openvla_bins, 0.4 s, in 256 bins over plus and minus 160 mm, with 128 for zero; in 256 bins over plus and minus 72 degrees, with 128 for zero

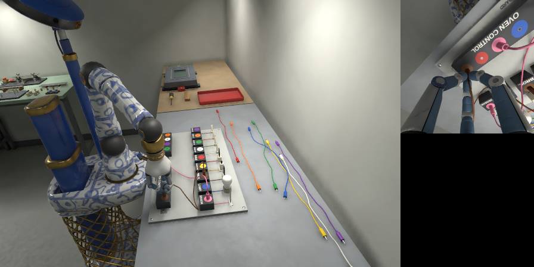R -136 203 868, 7 85 51, 91 -27 32, 5, tips 0 -9 147, 10 6 146, -10 6 147. Base. Camera 702, -7 -85 -52

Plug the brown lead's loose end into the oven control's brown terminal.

129 138 134 128 128 128 0 128 132 125 123 125 125 134 125 125 128 128 128
